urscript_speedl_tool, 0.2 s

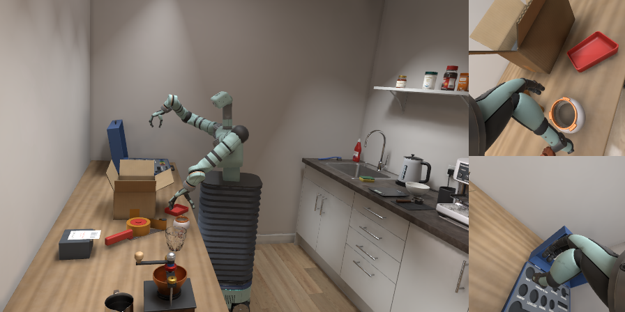R -498 336 2256, 0 100 0, -100 0 -7, 34, tips 12 16 104, 18 62 105, 3 62 105. L -200 635 1582, 18 98 -3, 97 -18 -18, 81, tips 13 17 100, 17 -96 100, 3 -97 101. Base. Camera 733, 2 21 98, 100 -9 0

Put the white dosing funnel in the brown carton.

speedl(in_tool([0.000, 0.000, 0.000, 0.00, 0.00, 0.00]), a=5) # right
rq_move(147) # right
set_thumb([0.000, 0.000, 0.000]) # right
set_index([0.000, 0.000, 0.000]) # right
set_middle([0.000, 0.000, 0.000]) # right
speedl(in_tool([0.054, -0.101, -0.018, 0.00, -0.03, 0.19]), a=5) # left
rq_move(0) # left
set_thumb([0.000, 0.000, 0.000]) # left
set_index([0.000, 0.000, 0.000]) # left
set_middle([0.000, 0.000, 0.000]) # left
set_base([0.015, 0.033, 0.18])
